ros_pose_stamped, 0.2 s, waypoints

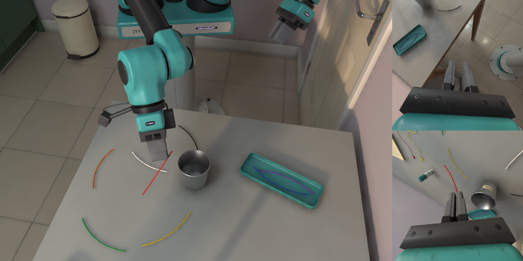R 918 -57 176, 51 11 -85, -86 -4 -51, 2. L 562 284 211, 34 -55 -76, -94 -21 -27, 13. Camera 1354 -2 768, -64 4 -77, 7 100 -1
right_pose: {position: {x: 0.9177, y: -0.0568, z: 0.1755}, orientation: {x: -0.704, y: 0.657, z: -0.155, w: 0.221}}
right_gripper: {position: 0.0017}
left_pose: {position: {x: 0.5619, y: 0.2838, z: 0.2107}, orientation: {x: 0.703, y: -0.622, z: 0.330, w: 0.103}}
left_gripper: {position: 0.0134}

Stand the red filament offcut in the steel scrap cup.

right_pose: {position: {x: 0.9046, y: -0.0308, z: 0.2055}, orientation: {x: -0.630, y: 0.718, z: -0.064, w: 0.289}}
right_gripper: {position: 0.0000}
left_pose: {position: {x: 0.5623, y: 0.2844, z: 0.2106}, orientation: {x: 0.703, y: -0.622, z: 0.330, w: 0.103}}
